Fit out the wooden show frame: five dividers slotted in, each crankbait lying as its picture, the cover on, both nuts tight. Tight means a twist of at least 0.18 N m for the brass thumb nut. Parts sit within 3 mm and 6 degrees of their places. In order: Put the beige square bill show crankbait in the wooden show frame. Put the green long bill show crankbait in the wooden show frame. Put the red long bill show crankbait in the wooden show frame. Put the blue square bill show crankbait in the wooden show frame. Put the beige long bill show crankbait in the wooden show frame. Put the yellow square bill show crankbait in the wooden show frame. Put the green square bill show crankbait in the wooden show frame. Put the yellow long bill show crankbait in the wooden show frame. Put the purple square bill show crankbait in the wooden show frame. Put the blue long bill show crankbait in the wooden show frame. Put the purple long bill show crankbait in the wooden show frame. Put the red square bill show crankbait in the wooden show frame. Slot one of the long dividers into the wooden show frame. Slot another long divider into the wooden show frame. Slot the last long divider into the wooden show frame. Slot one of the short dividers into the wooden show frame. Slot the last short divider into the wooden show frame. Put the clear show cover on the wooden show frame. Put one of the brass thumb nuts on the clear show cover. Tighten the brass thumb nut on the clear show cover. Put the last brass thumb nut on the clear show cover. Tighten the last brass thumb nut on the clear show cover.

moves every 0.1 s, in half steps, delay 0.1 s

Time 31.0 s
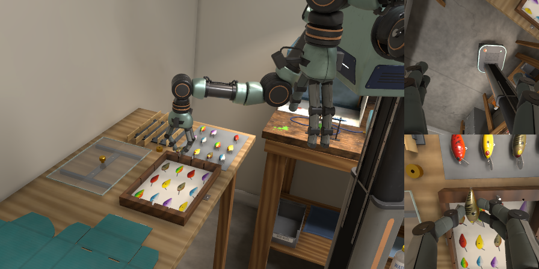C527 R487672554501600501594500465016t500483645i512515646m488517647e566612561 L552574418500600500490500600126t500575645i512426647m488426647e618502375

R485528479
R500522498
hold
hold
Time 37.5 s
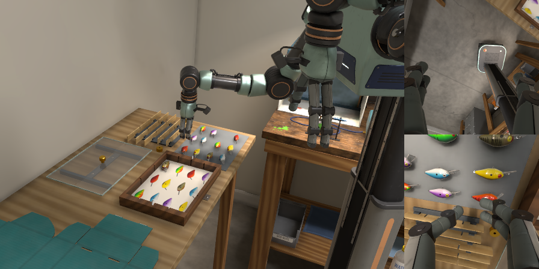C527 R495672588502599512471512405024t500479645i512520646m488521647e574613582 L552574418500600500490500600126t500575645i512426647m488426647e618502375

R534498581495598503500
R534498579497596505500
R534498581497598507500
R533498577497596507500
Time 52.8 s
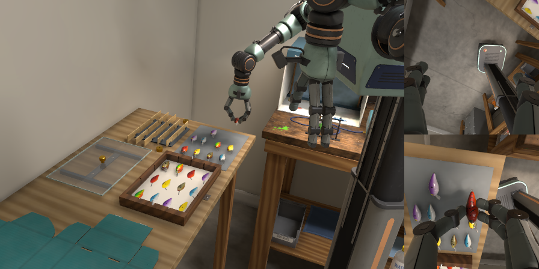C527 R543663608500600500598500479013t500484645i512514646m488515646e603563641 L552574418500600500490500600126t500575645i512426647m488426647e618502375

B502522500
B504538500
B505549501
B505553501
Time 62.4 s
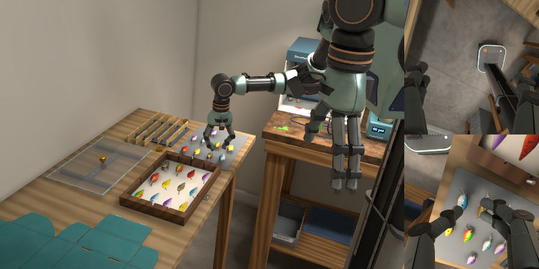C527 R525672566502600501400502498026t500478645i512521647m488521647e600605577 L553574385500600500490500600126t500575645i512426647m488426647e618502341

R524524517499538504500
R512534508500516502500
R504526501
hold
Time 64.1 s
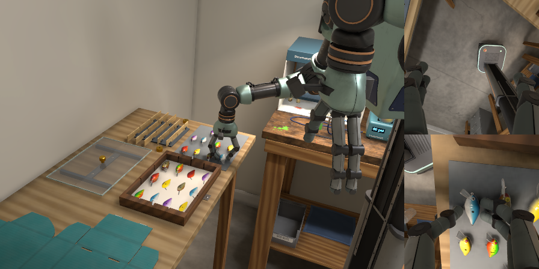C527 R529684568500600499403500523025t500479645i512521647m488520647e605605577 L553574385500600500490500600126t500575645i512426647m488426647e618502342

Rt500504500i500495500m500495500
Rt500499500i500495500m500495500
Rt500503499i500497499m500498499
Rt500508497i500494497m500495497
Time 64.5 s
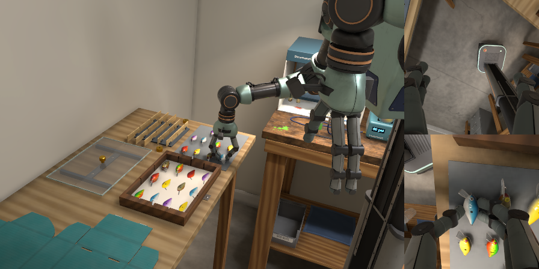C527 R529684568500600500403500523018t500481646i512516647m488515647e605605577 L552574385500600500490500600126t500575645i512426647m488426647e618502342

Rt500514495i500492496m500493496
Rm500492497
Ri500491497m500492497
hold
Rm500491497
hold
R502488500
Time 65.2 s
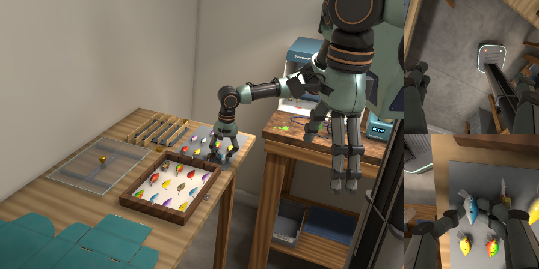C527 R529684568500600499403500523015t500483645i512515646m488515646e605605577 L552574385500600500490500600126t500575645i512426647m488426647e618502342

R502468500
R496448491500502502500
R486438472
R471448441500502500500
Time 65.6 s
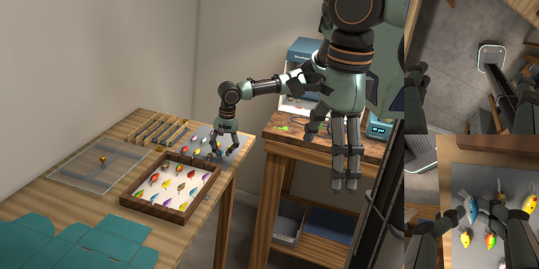C527 R529679568500600500403500524015t500483645i512515646m488515646e606603580 L552574385500600500490500600126t500575645i512426647m488426647e618502342

R453476410
R440492388500504500500
R437498383502504500500
R439498382502504500500
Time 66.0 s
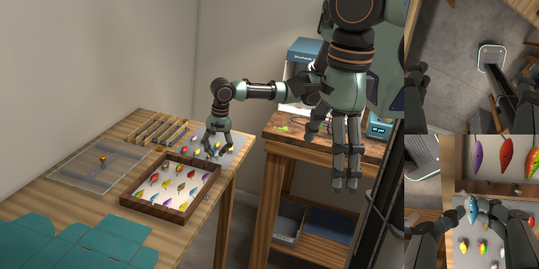C527 R520672550500600499403500526015t500483645i512515646m488515646e598613563 L553574385500600500490500600126t500575645i512426647m488426647e618502342

R440498384500504500500
R443500392500504500500
R447504397500504500500
R460512421
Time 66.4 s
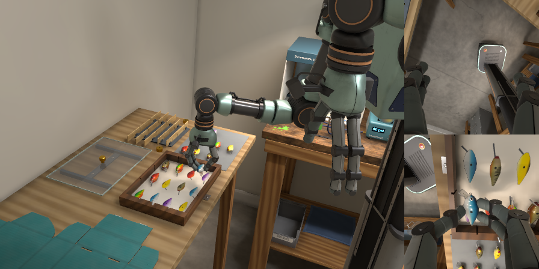C527 R507672525500600500404500529015t500483645i512515646m488515646e586618533 L552574384500600500490500600126t500575645i512426647m488426647e618502342

R478524456498502502500
R493526487
R500514502
hold
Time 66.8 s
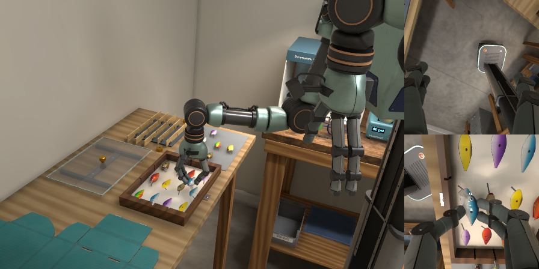C527 R501676513500600500405500530015t500483645i512515646m488515646e580617523 L552574384500600500490500600126t500575645i512426647m488426647e618502341

R503500503500500500500
hold
hold
R500516502500502500500
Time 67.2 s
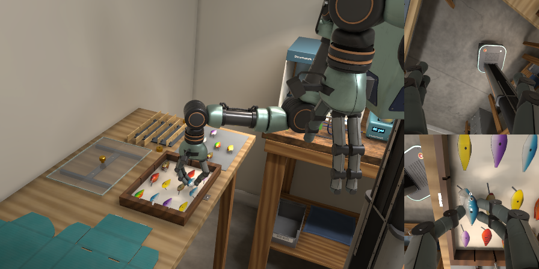C527 R501677513500600500405500530015t500483645i512515646m488515646e580617523 L553574385500600500490500600126t500575645i512426647m488426647e618502341

R500532502t500512495m500492498
R501530504500502500500
R501518504t500509496i500493498m500494498
R502508502t500503499i500498499m500498499
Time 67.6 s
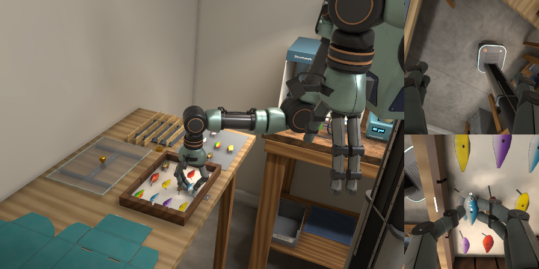C527 R501682513500600500405500531015t500483645i512515646m488515646e579617523 L552574384500600500490500600126t500575645i512426647m488426647e618502341

Rt500499500i500501500m500501499
Rt500498500i500502500m500502500
Rt500497500i500503500m500503500
Rm500502500
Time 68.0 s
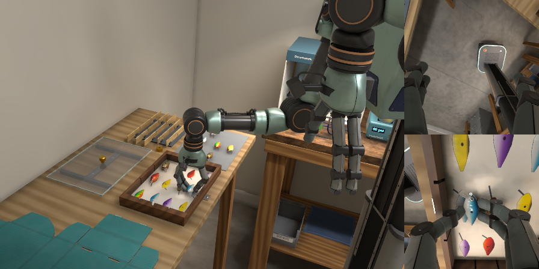C527 R501683513500600500405500532018t500481645i512517647m488516646e579617523 L553574384500600500490500600126t500575645i512426647m488426647e618502341

Rt500498500
Ri500502500m500502500
Ri500501500
R500494502496500491500
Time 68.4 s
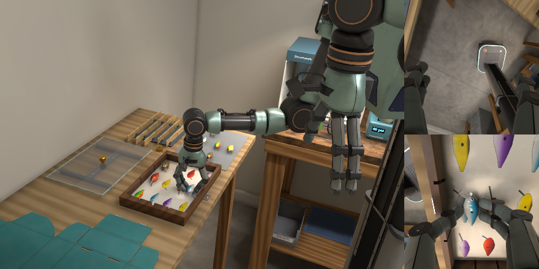C527 R501683513500600500405500532022t500479645i512520647m488519646e579617523 L552574384500600500490500600126t500575645i512426647m488426647e618502341

R499490504492502481500
R493488504489502470500
R491486504485502460500i500501500
R491484506485502458500m500501500
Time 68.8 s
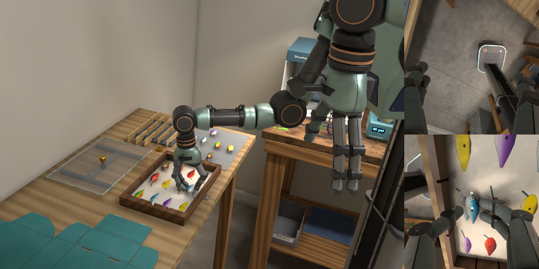C527 R500682513518598494407518532024t500479645i512520647m488520646e571614525 L553574384500600500490500600126t500575645i512426647m488426647e618502341

R495486505485502460500
R500488502487502470500
R506492501492502481500
R514496497
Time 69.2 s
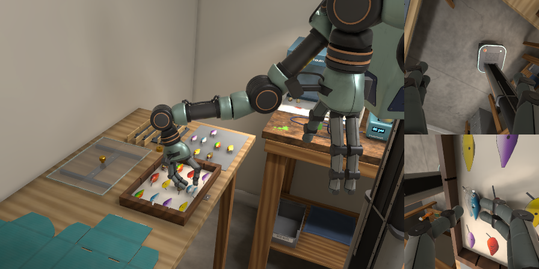C527 R499679514542589485416545530024t500479645i512521647m488520646e552605528 L552574385500600500490500600126t500575645i512426647m488426647e618502341

R515498495500500498500
R517500494
R516500497
hold
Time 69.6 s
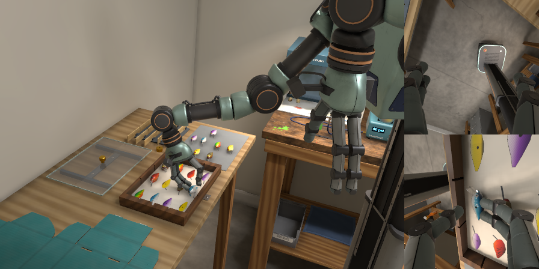C527 R502679512544588484417547530024t500479645i512521647m488521646e552604528 L553574384500600500490500600126t500575645i512426647m488426647e618502341

hold
R497494503501500504500
R493484506502500510500
R495474505507500521500
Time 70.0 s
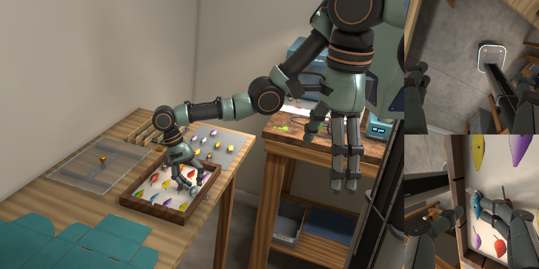C527 R502678512542589485416545530024t500479645i512521647m488521646e554606528 L552574384500600500490500600126t500575645i512426647m488426647e618502341

R499466504512500528500
R502468502512500526500
R502476502506500519500
R500488500502500510500
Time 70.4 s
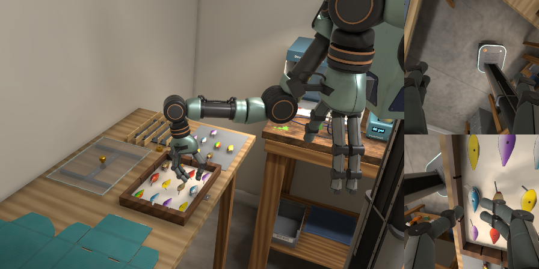C527 R501672513525596491409527533024t500479645i512521647m488521646e564612527 L553574384500600500490500600126t500575645i512426647m488426647e618502341

hold
hold
hold
R509498523500500502500i500499500
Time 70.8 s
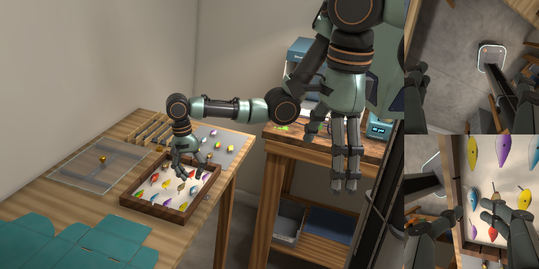C527 R501672513523597492409524533024t500479645i512521647m488521646e567613526 L552574384500600500490500600126t500575645i512426647m488426647e618502341

R519498549503498505500t500503499i500497499m500498499
R530500581504498509500t500499500i500499500m500501500
R535498605503498514500t500502500i500498500m500498500
R541498622505498513500t500499501i500501501m500500501
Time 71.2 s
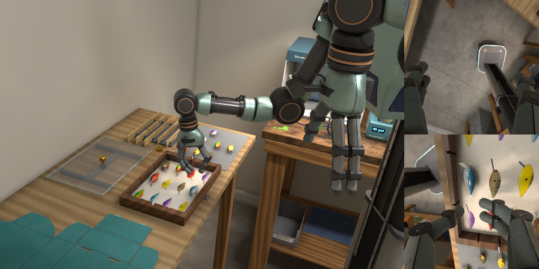C527 R504672525518598494407519533023t500480645i512519646m488520646e572615534 L552574384500600500490500600126t500575645i512426647m488426647e618502341

R543500630505498513500i500501500
R543500628505498515500
R543500628505496515500
R540506618505496513500
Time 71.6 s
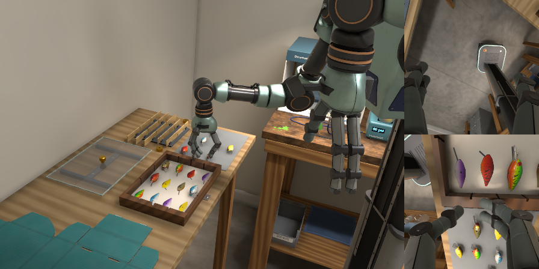C527 R512672553507600498405507531023t500479645i512520646m488520647e586614558 L552574385500600500490500600126t500575645i512426647m488426647e618502341

R534512599505498511500
R522524561
R510534528501500504500
R503524505
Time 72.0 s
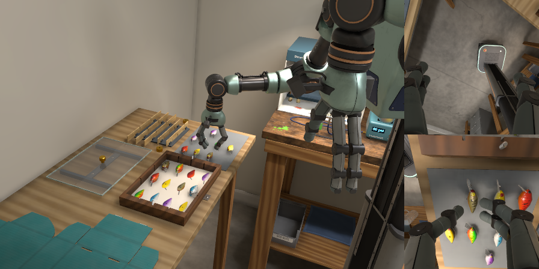C527 R518676571500600500405500530024t500479645i512520646m488520647e595605577 L553574385500600500490500600126t500575645i512426647m488426647e618502341

R502508500
hold
hold
R502514500
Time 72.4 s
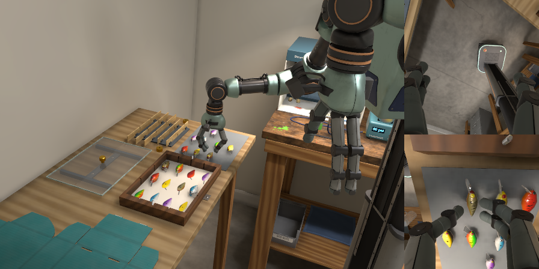C527 R518678571500600500405500530024t500479645i512520646m488520647e596605576 L552574384500600500490500600126t500575645i512426647m488426647e618502342

R502528498500502500500
R500528498
R500518500
R502508498
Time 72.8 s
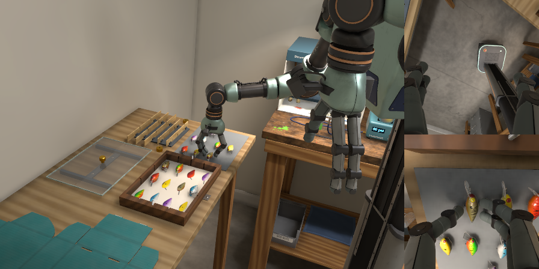C527 R517684571500600500405500531024t500479645i512520646m488520647e595607574 L552574385500600500490500600126t500575645i512426647m488426647e618502341

hold
hold
Rt500504500i500496500m500495500
Rt500505500i500495500m500494500
Rt500505500
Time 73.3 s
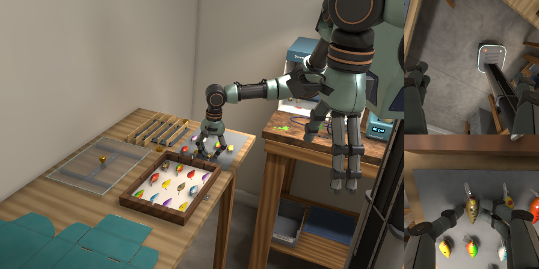C527 R518684571500600500405500531023t500480645i512520646m488519647e595608573 L553574385500600500490500600126t500575645i512426647m488426647e618502341

Rt500505500i500495500m500494500
Rt500500499i500495500m500499500
Rt500501500i500499500m500498499
R502500502t500506498i500497499m500495498
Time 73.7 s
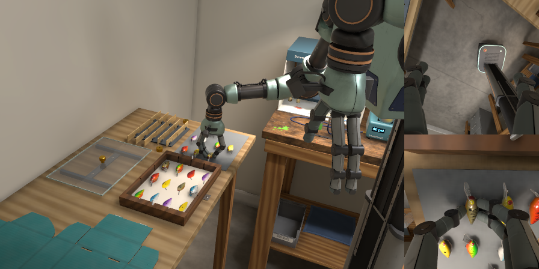C527 R517684571500600500405500531014t500483646i512515647m488515648e595608573 L552574385500600500490500600126t500575645i512426647m488426647e618502341

Rt500512496i500494497m500491497
Rt500515494i500491496m500490496
Rt500513494m500490496
Rt500513495i500491497m500489496
